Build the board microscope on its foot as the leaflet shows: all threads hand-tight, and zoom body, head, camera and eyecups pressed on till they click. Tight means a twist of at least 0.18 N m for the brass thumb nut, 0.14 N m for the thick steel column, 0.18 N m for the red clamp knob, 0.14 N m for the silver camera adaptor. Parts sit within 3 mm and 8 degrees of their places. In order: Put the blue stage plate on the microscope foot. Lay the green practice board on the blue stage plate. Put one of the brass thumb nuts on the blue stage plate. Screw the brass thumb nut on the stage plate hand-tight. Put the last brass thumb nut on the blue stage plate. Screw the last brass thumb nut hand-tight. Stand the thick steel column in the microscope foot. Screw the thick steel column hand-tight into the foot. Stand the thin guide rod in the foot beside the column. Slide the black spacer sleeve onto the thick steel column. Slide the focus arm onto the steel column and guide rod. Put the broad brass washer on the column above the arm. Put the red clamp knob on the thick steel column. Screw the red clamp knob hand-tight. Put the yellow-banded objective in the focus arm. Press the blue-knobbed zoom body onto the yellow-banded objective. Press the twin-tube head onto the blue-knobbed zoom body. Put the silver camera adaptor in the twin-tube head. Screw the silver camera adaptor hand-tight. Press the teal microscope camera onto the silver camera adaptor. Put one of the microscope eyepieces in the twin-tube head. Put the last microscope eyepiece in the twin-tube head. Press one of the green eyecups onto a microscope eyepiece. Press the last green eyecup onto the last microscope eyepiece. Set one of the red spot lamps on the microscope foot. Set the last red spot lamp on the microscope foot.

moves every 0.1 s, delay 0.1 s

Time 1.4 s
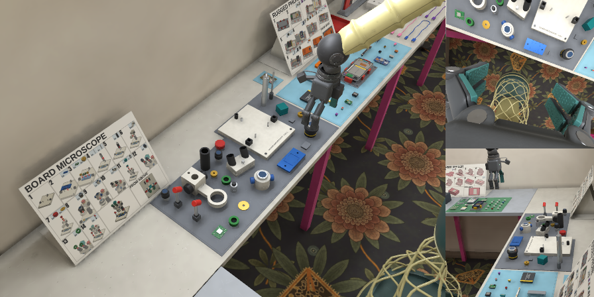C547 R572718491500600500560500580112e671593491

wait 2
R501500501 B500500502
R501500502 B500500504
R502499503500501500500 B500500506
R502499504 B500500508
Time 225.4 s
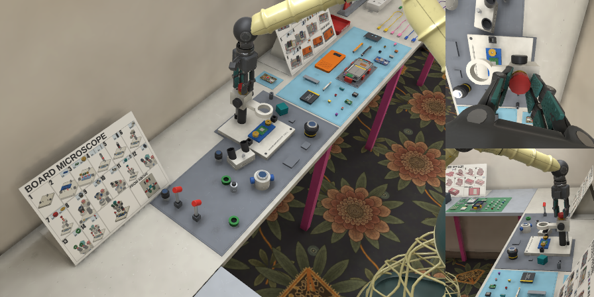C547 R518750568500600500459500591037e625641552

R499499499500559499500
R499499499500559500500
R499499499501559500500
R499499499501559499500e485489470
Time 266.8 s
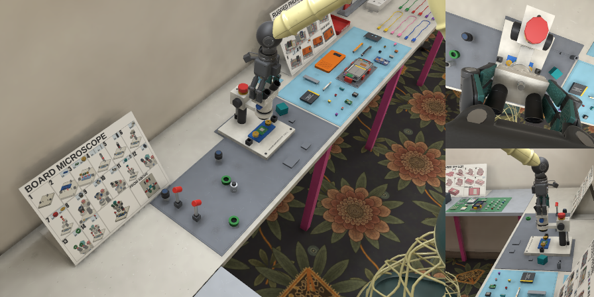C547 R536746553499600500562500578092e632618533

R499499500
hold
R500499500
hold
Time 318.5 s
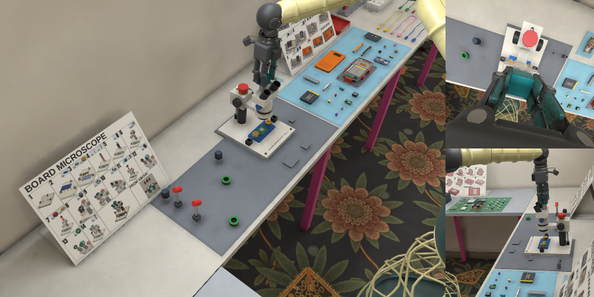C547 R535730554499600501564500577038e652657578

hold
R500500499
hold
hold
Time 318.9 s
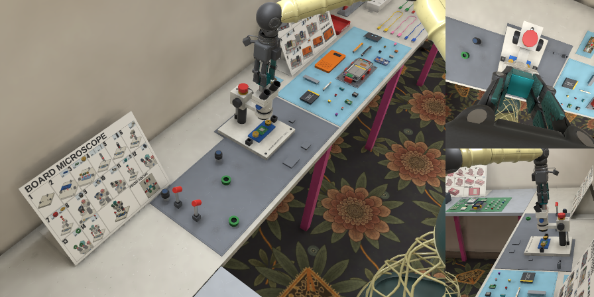C547 R535730554499600501564500577038e652657578

hold
R500500499500500500515
R500500499500500500508
hold
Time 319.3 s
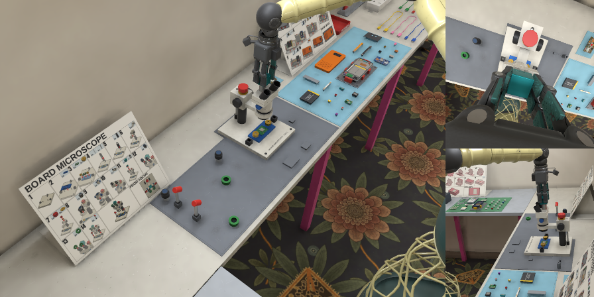C547 R535730553499600500564500577046e652657578

hold
hold
R500489499
R499476499
R490470490500503500500
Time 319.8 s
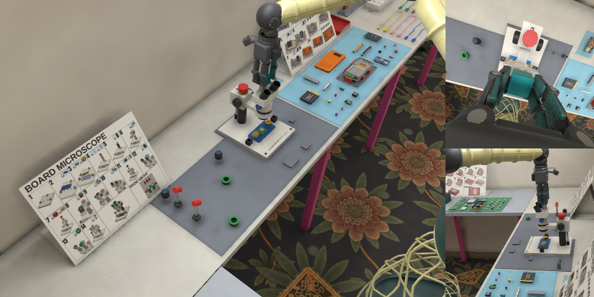C547 R535727554499600500564500577046e653655577

R478474479500506500494
R469492471501509499500e467488477
R465511468501510499500e461496477
R468530471500509500500e463504481
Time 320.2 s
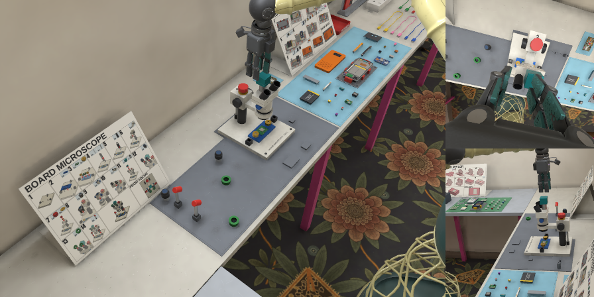C547 R525720544500600501571499570040e639650568

R473542476500508501500e467510485
R477548479500507501500e469514487
R477548479500506501500e469515487
R477549478500506501500e468517486
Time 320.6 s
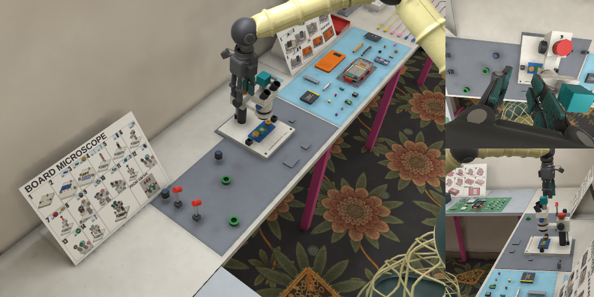C547 R513737534500600501579499562040e625655561

R477549478500507501500e468519485
R477549479500507500500e468521483
R477548480499507500500e468522482
R479545481500506501500e472521483
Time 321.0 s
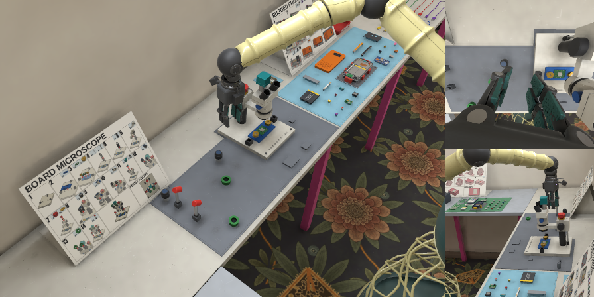C547 R503758525501600501585499553040e610664554

R482539483500505501500e476519484
R487532487500504501500e483517489
R491526492500503501500
R496521496
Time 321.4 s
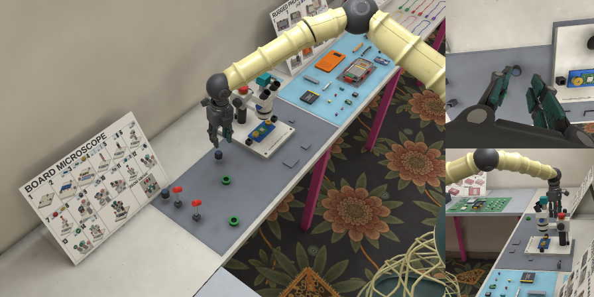C547 R495774518500600501588499547040e601671548

R499516499
R500510499
R500506499
hold
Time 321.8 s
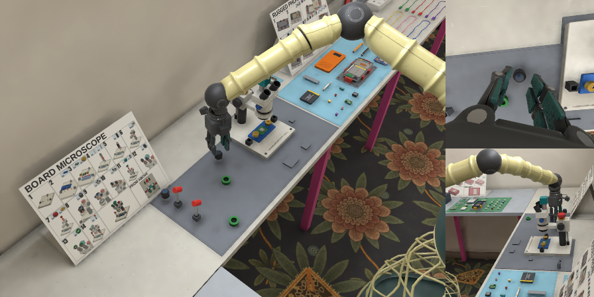C547 R495780517500600501588500547040e600674547

R500501500
hold
hold
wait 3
R500509500
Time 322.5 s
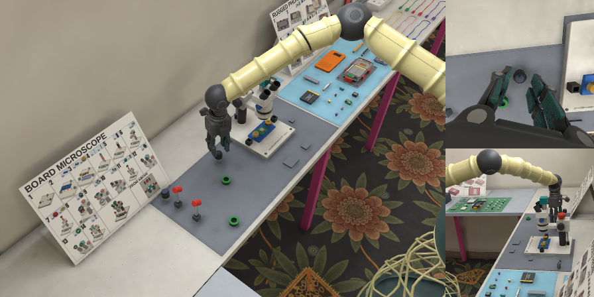C547 R495781518500600501588500547040e600674547

R499518500
R499520500e496512500
R500515500e498509501
R501509500e499506501
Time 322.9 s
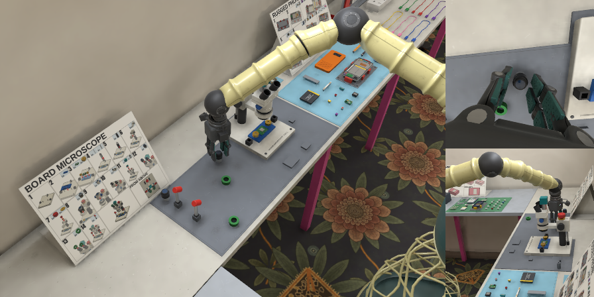C547 R494788518500600501588500547040e598678547

R500505499
hold
hold
R500499500500500501482
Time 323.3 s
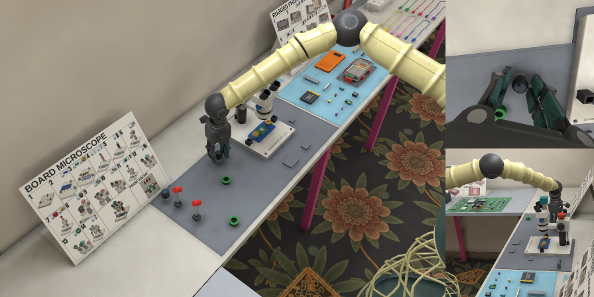C547 R494790518500600501588500547040e598679547

hold
hold
hold
hold
R501500500500500500492
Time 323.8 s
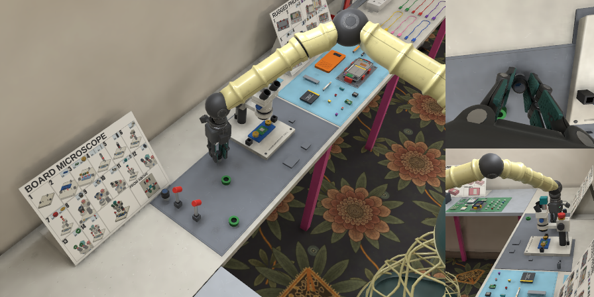C547 R494790518499600501588501547027e598679547

hold
hold
R500500499
R500499499
R500497499
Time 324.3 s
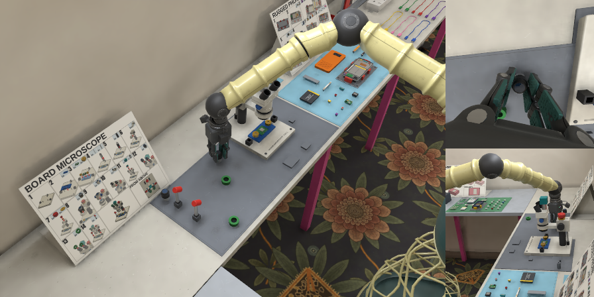C547 R494790518499600501588501547027e598679547

R501491500
R508472503501501501500
R515453506502501503500e524467513
R523444509504501505500e534460518
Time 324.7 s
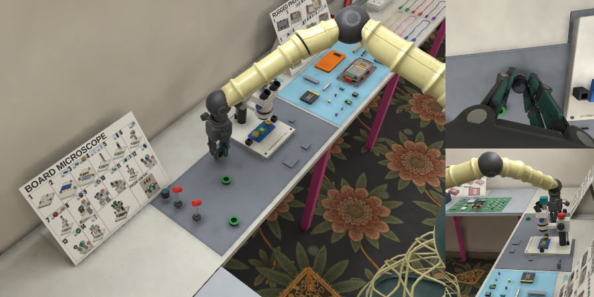C547 R496782519498600502589501546027e604670550

R529447510504502506500e539459519
R530449511504502506500e541460517
R530449512504502505500e542463515
R530448512505502505500e542467514
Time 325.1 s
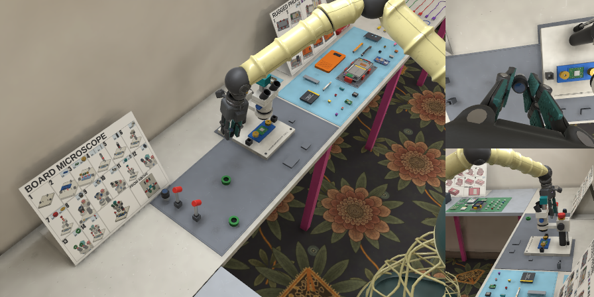C547 R508759523488599508589507544027e621653557

R530449512505502506500e544469513
R530449512505502506500e545471511
R531449512505503506500e545474510
R533451512505503506500e547478511
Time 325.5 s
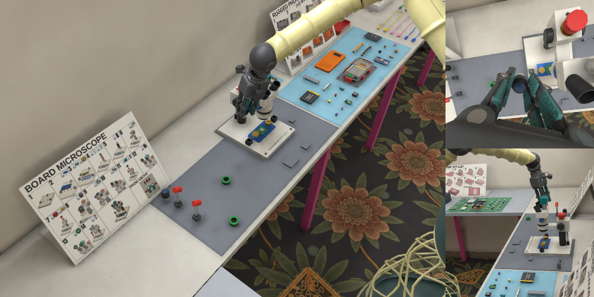C547 R522738529479597515590513542027e641641563

R535455514506503506500e549481511
R536465515506503506500
R533476513506502506500
R526493510505502505500
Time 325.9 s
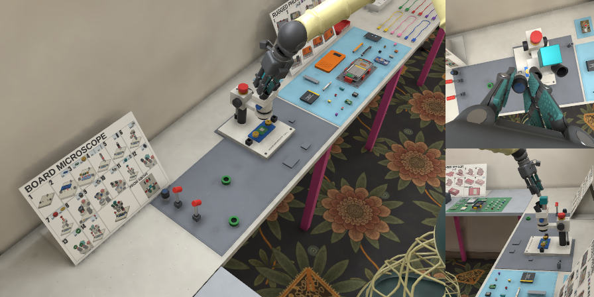C547 R537720535470592524590519540027e662634568

R516506507503502503500
R506512504e504506506
R500513503501500500500
R498510502
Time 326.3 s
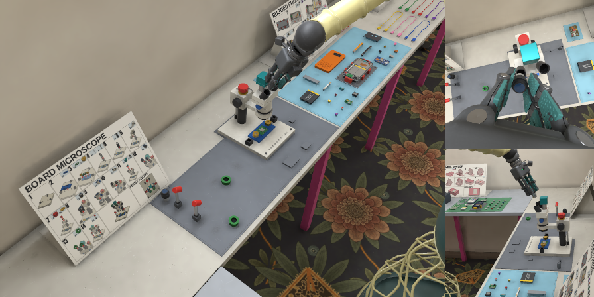C547 R543723537467590528590521539027e665636570

R498505501
hold
hold
hold
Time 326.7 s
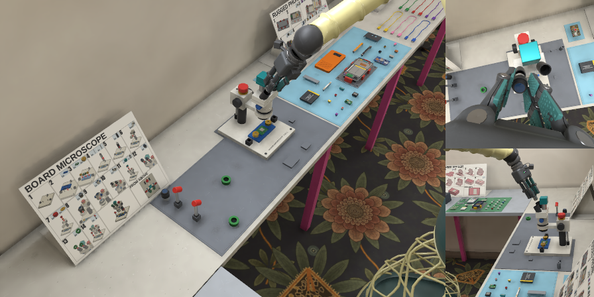C547 R542725538466590528589521539027e665636570

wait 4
R500501499
R499503500
R499505501
R499505501500501501500
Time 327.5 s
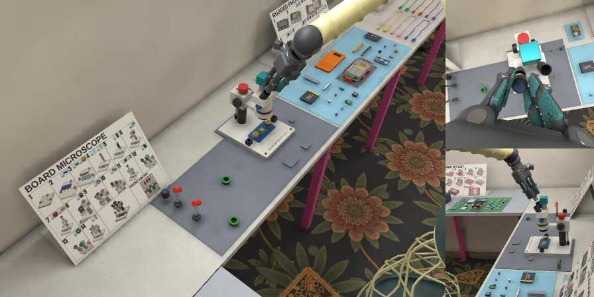C547 R542726538466590528589521539027e664636570

R498505501
R498505501
R498505501
R498504501
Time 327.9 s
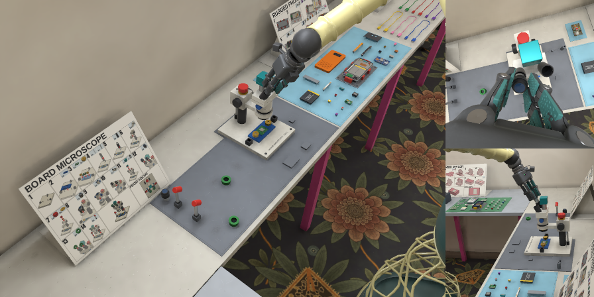C547 R541729539466590528590522539027e663637570

R499504501
R499504501
R498505501
R498505501
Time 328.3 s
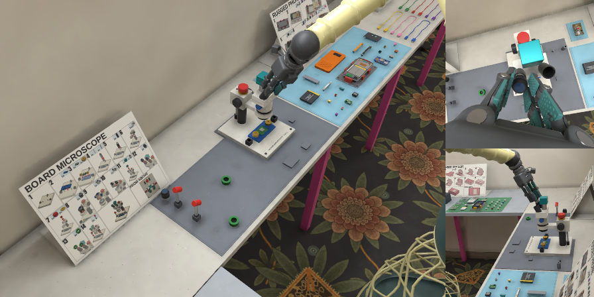C547 R540731540466590528590522539027e662638570

R498505501
R498504500
R499504500e498505502
R499503500
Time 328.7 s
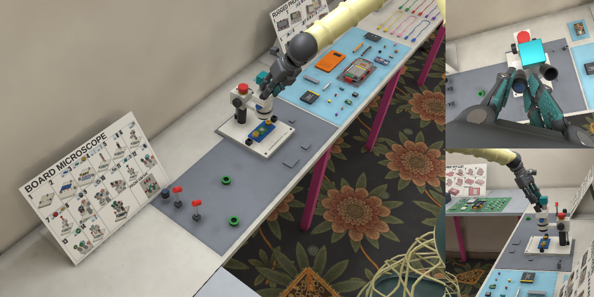C547 R539733540466590528590522538027e661639571

hold
hold
R500501500500500500514
R500500500500500500508
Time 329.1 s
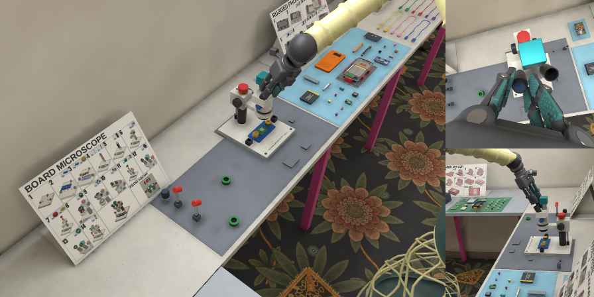C547 R539733540466590528590522539030e661639571

hold
hold
R501496498
R505486495
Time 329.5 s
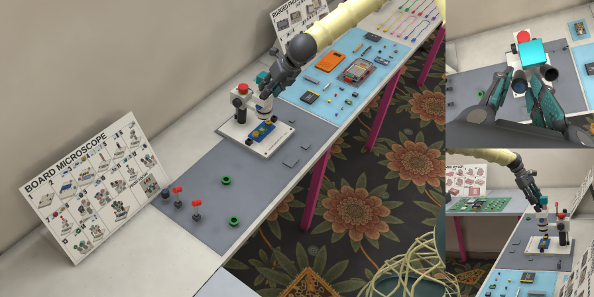C547 R539733540466590528590522539035e661639571

R504475490500499499500
R490470483499498498500e494489490
R473475477498496497500e476491485
R460495472497495495500e458496480
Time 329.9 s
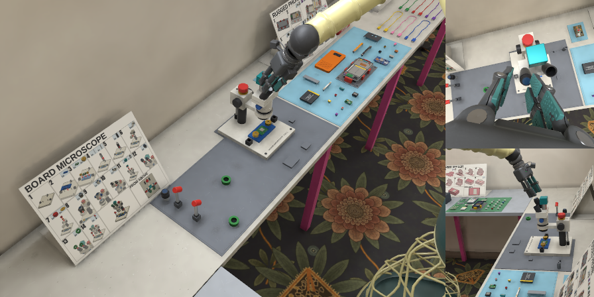C547 R535722534467591526589521541035e658635567

R455513469496495495500e448503477
R454523468496494495500e445509477
R456526468496494495505e446514478
R456527468496494496500e448518478
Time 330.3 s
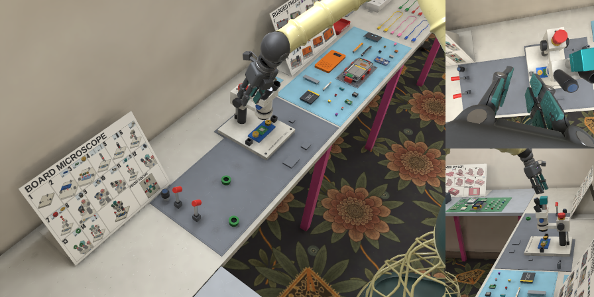C547 R516730521474595518587515547036e635637556

R456528468497494496500e449521476
R456528468497494496500e449524474
R456528468497494495500e451527473
R456528468497494495500e452530471
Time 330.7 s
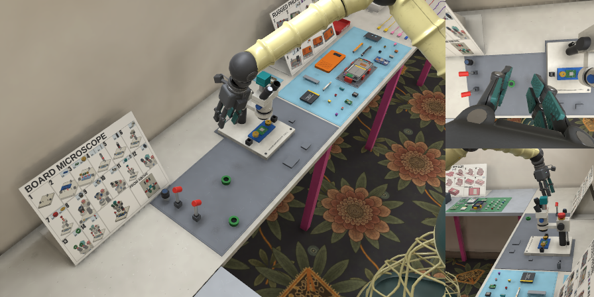C547 R496742507480597512584510554040e613648545

R456528469497495496500e454532469
R456528469497495496500e455535467
R456527468497494496500e456538463
R455528468498494495500e458542458
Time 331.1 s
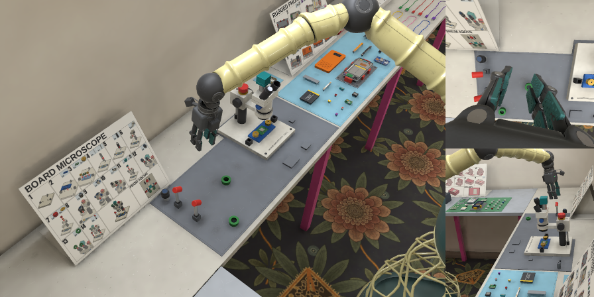C547 R477753493488599506579507560040e593663530

R456528469498494495500e459546454
R458527471498495496500e463547452
R460526473498495496500
R465526476499496497500
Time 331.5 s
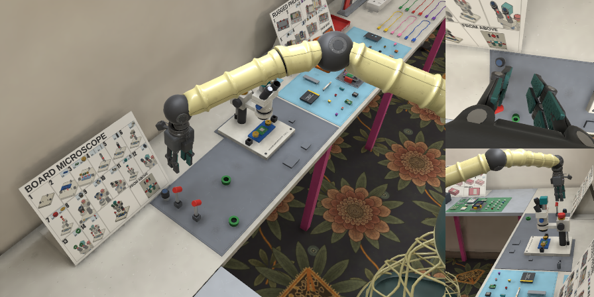C547 R459764480496600501575502566040e576684508

R471526479500497498500
R480525486500497498500
R487524492
R493521496
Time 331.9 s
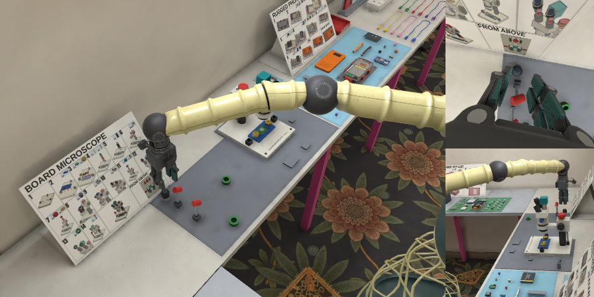C547 R450775473500600500572500569040e568703487

R497516499
R499511501
R499506501
R500503500
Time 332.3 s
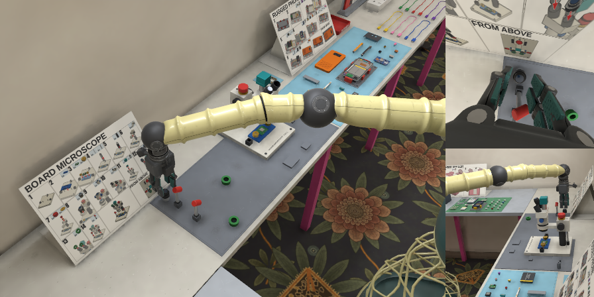C547 R449781473500600500572500569040e568707484

hold
hold
hold
hold
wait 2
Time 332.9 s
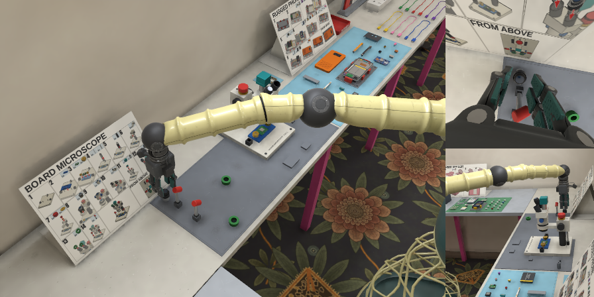C547 R449781473499600500572500569040e568707485

hold
hold
hold
R500500501
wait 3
R500509499
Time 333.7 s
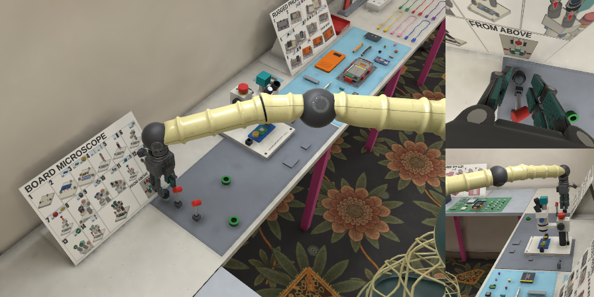C547 R449781473499600500572500569040e568707485

R500517499
R500519499
R500514500
R500509500
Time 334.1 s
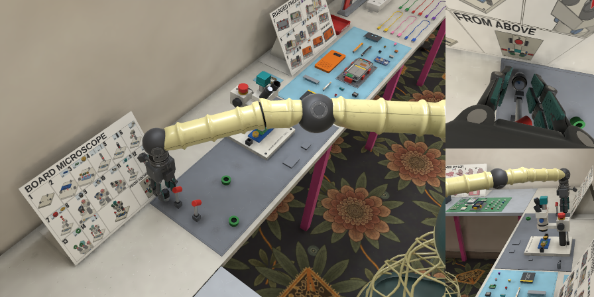C547 R449788473500600500572500569040e568712483

R500505500
hold
hold
R500500500500499500482
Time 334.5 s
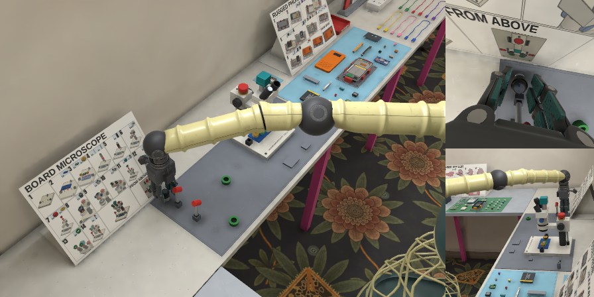C547 R449789473499600500572500569040e568713483

R500500500
hold
hold
hold
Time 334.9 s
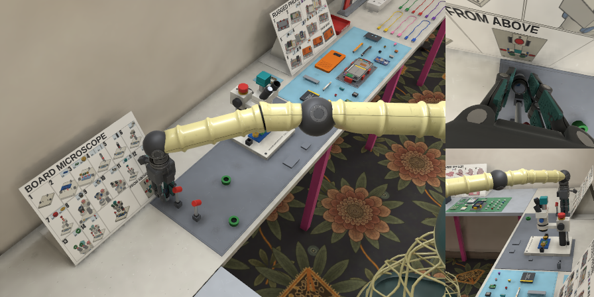C547 R449790473500600500571500570028e568714482

R500499499501500500491
hold
hold
hold
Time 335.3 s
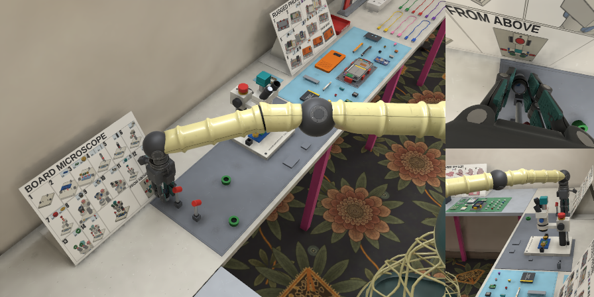C547 R449789473500600501571500570028e567714482

R501497501
R501490501
R503470502
R508450505500499500500e504459528
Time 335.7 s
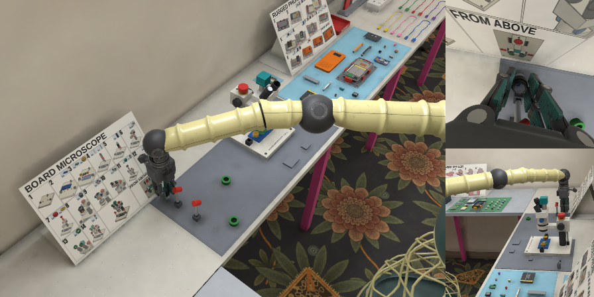C547 R449784473500600501571499570028e568708485

R516443512501497500500
R525449517502494500500
R534459524504492500500
R540466529504491500500e529448554
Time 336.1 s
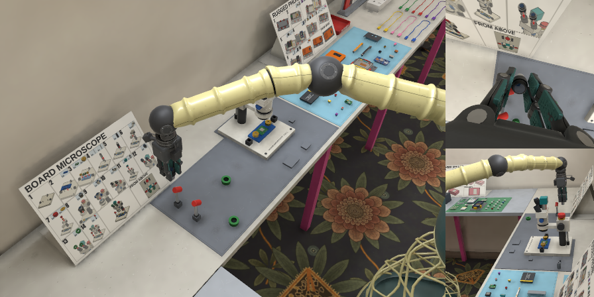C547 R459763481498600506566497575028e575683505

R544469532504491500500e533453553
R545470533505490500500e535458549
R545471532505490500500
R545472532505490500500
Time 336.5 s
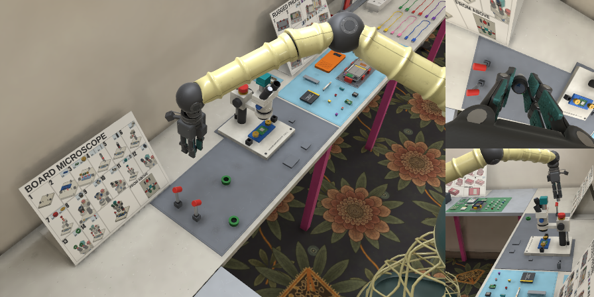C547 R478751495494599513554492584028e591664527

R545471533505490500500e541467539
R545470533505490501500e542471538
R544471533505490501500e545474536
R544471532505490501500e546477534
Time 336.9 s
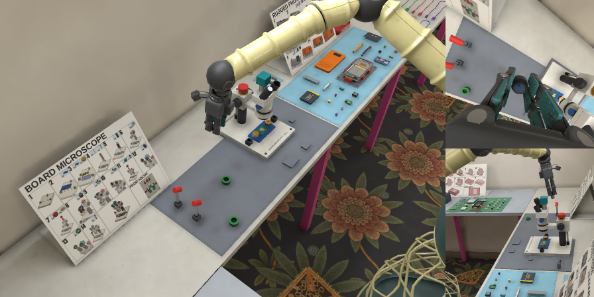C547 R497738509489598519541487590028e610650544

R545471532505491501500e548480533
R545471533505491502500e551482533
R544472533505490502500e552487532
R544471532505490502500e554491531
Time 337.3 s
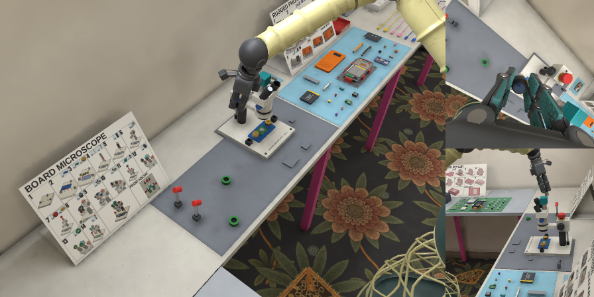C547 R516726523482596524528482594028e632643558

R544472532505490502500e556495531
R544472532505490502500e558500531
R546478534504490503500e560508532
R547487535504490503500e561517534
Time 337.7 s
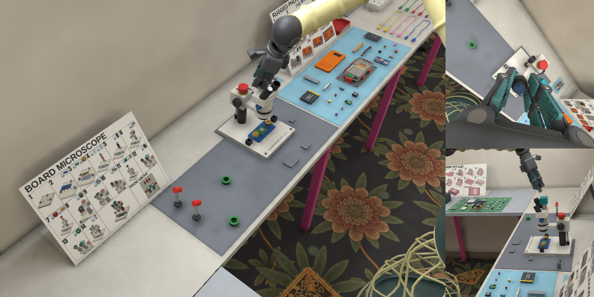C547 R536715537474593527515476596028e658643573

R543497531504491503500e555523531
R536506527504492502500e546527526
R524514518503494501500
R514519510
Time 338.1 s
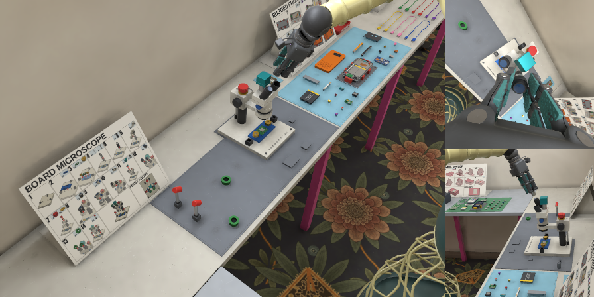C547 R551717548467590527504472596028e678654584

R505519505501499500500
R500516502
R498511501
R498506501
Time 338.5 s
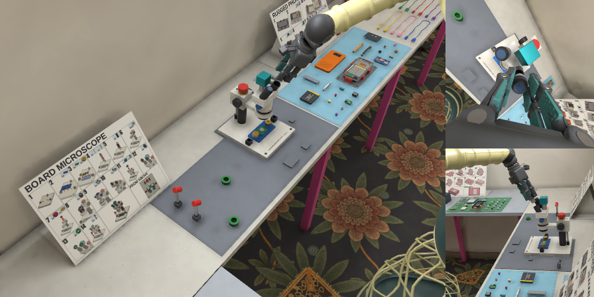C547 R552724550467590528503471596028e678657586

hold
hold
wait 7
R500499498
hold
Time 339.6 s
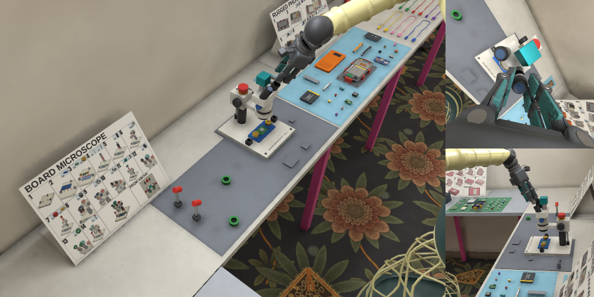C547 R552725550467590528503472596028e678657586

hold
hold
R500501500
R500503500
